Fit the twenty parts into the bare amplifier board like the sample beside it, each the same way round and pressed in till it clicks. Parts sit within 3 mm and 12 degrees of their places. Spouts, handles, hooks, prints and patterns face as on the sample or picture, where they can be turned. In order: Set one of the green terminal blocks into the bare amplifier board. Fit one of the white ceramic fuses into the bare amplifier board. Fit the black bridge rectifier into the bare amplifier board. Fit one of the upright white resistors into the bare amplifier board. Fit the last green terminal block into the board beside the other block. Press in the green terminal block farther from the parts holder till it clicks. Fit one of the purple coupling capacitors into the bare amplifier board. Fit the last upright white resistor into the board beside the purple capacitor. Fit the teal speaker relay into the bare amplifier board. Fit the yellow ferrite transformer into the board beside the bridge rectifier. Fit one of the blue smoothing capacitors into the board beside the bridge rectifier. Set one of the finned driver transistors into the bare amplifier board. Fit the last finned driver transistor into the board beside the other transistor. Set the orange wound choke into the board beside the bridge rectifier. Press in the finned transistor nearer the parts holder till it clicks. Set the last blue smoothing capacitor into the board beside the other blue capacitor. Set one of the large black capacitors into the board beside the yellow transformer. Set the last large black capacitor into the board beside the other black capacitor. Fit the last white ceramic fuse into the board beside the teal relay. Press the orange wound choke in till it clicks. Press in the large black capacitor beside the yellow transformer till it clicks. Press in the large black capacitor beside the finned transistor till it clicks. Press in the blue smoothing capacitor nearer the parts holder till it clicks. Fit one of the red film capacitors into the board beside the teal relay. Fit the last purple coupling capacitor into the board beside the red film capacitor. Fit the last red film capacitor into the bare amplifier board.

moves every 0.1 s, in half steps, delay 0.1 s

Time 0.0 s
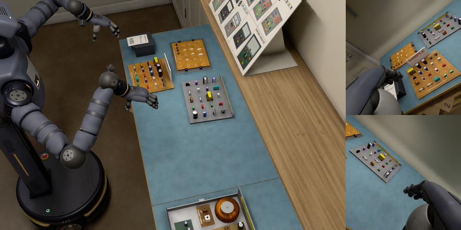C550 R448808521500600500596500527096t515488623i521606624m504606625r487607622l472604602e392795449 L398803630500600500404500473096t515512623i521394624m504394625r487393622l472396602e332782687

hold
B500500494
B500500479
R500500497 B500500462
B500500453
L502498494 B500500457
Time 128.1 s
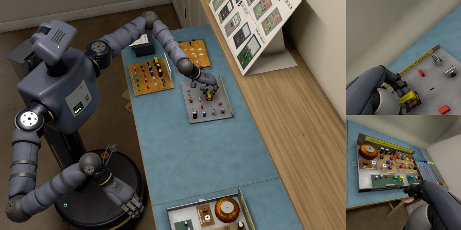C550 R442816414500600500587500451096t515488623i521606624m504606625r487607622l472604602e352803402 L523860584504600501401504484011t515465623i524440625m506438625r490459564l479460557e452792645

L500454503t501491497i499505498r500499498
L498444509t501489497i499506498m500507497r500499498l500499498
L496452529t501488496r500499498
L495468551t501487496i499506498m499508496r500500498
L492484576t502486496i499507498m499509496l501500499
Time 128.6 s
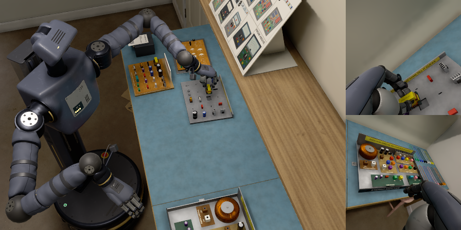C550 R442816414500600500587500451096t515488623i521606624m504606625r487607622l472604602e352803402 L523848587504600501401504484010t515465624i524441625m507439626r490458561l478460555e449790648

L491496593t502485495m499510496r500500498
Re502500501 L490500606t502484494i498508497l500500498e427498538
L489500610t502483494m499511495r499499498e426502533
L488500609t503482494i498509497l500499499
L488500609t503481493i498510496m500512494l500499499
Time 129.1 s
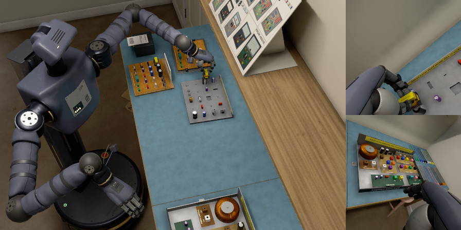C550 R442816414500600500587500451096t515488623i521606624m504606625r487607622l472604602e352803402 L521846613504600500401504484009t515465624i523441625m506439626r490458558l478459553e431789658

L489498610
L489500610t503480493r500499499
L489500610e457502510
L490498608e462506507
L489498607500502500500
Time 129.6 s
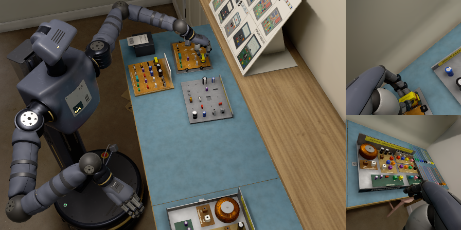C550 R442816414500600500587500451096t515488623i521606624m504606625r487607622l472604602e352803402 L518846644504600500401504484009t515465624i523442625m507439626r490457557l478458552e415788663

L488500609
L489500610
L489502607
L490512600e501518498
L492524588
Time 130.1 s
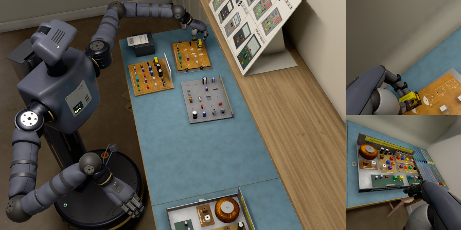C550 R442816414500600500587500451096t515488623i521606624m504606625r487607622l472604602e352803402 L515847674504600500401504485009t515465624i523442625m507439626r490457557l478458552e410789663

L493536566
L494542543
L497532521
L499520507i499509497m498513493r500500499l500500499
L500510500
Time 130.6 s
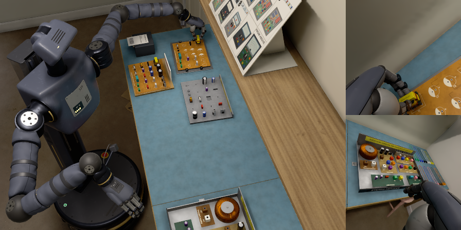C550 R442816414500600500587500451096t515488623i521606624m504606625r487607622l472604602e352803402 L513856690504600500401504485009t515465624i523442625m507439626r490457557l478458552e414793663

hold
hold
hold
L500500500498500499500
L500502500
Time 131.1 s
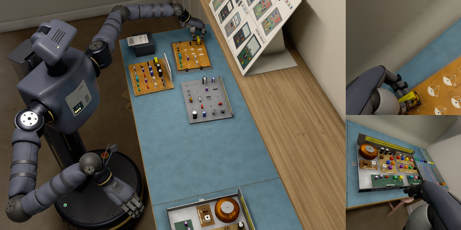C550 R442816414500600500587500451096t515488623i521606624m504606625r487607622l472604602e352803402 L513857690504600500401504485009t515465624i524441625m505439626r490457556l478458551e414794663

L500504500498500499500
L501506498
L500506500
L498506499
L498504499
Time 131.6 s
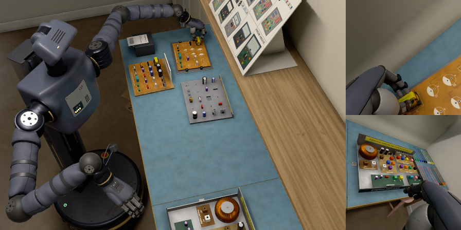C550 R442816414500600500587500451096t515488623i521606624m504606625r487607622l472604602e352803402 L514858690505600499401504485009t515465624i524441625m505439626r490457556l478458551e414794663

L500502500
hold
hold
L500506500t503477491i498512496m500514493
L500514500t504474489i497514495m500516492
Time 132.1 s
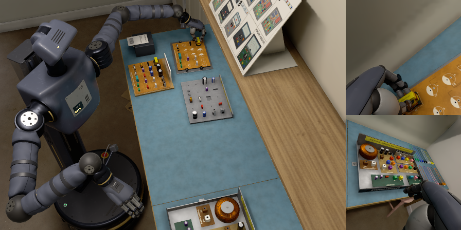C550 R442816414500600500587500451096t515488623i521606624m504606625r487607622l472604602e352803402 L513859690505600499401504485009t515465624i524441625m505439626r490457556l478458551e414794663

L497522500t504473488
L497530500
L499534502
L500538500t503472488i498514494m500515493
hold
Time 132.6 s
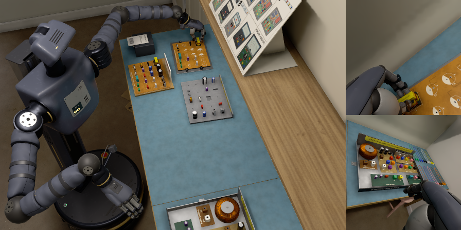C550 R441816413500600501587500451096t515488623i521606624m504606625r487607622l472604602e352803402 L513860690507600500401506485009t515464624i523442625m506439625r490457556l478458551e415795662

hold
hold
L500528500
L500518500
L500512500
L500506500t502479492i498511496m499512495
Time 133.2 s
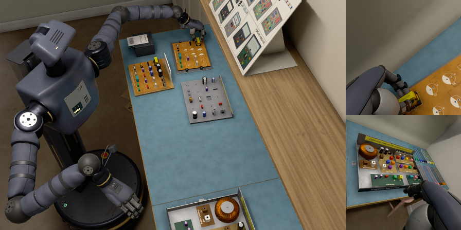C550 R441816414500600500587500451096t515488623i521606624m504606625r487607622l472604602e352803402 L513860690506600500401506484009t515464624i523441625m507439626r490457556l478458551e414795663

Lt500493498i499504499m499504499
Lt500501500i500499500m500499500
Lt500502500i500498500m500497500
Lt500503500i500497500m501496500
Lt500503500i500496500m500495500
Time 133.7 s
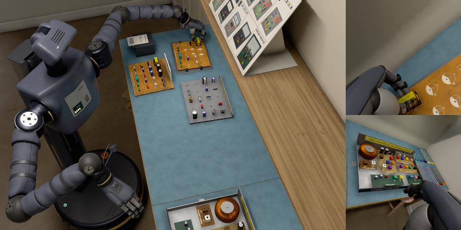C550 R442816414500600500587500451096t515488623i521606624m504606625r487607622l472604602e352803402 L513860690505600499401505485012t515466624i523440625m507439625r490457556l478458551e414794663

L500504500m500498500
Lt501503500i500497500
Li500499500
Lt501503500
L500498500t500502500
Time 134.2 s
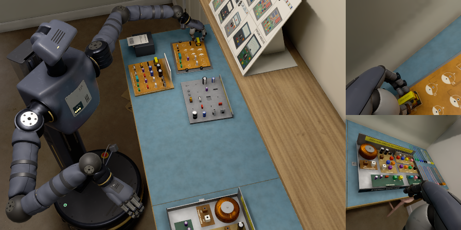C550 R442816414500600500587500451096t515488623i521606624m504606625r487607622l472604602e352803402 L513860690505600499401504485019t515469623i523436625m507435626r490457556l478458551e414794663

L501490498
L501480496500502500500t499500500r500501501l500501501
L503468481500510500500r500501502
L506464466500520500500t500503501i500496500m500497500r500502506l501502505
L513476442500532500500t500504501r500501504l501501504
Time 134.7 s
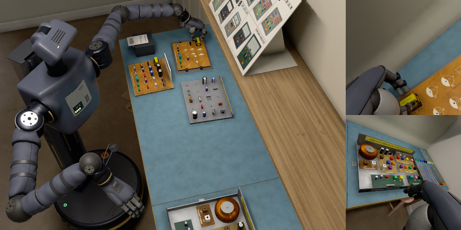C550 R442816414500600500587500451096t515488623i521606624m504606625r487607622l472604602e352803402 L514856688505600499401504488020t515471623i523436625m507435626r490458557l477459551e414794663

L520490422500544500500r500502504l501502504
L523496406502554501500r500502503l501501503
L524500399500560503500r500501503
L525500395499560502500
L524500396500560500500r500500502l500500502
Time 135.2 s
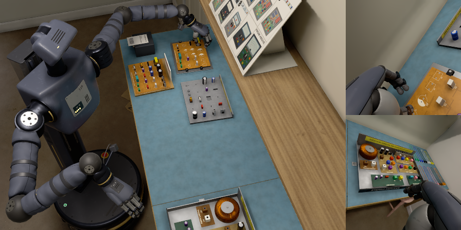C550 R442816414500600500587500451096t515488623i521606624m504606625r487607622l472604602e352803402 L519853666503600498405503532027t515475624i523432625m507432626r490461563l479462557e419795662

L524498396502560501500r500500502
L524498396502560501500
L524500396500560500500r500499501
L524502396500558500500
L523502401502556501500
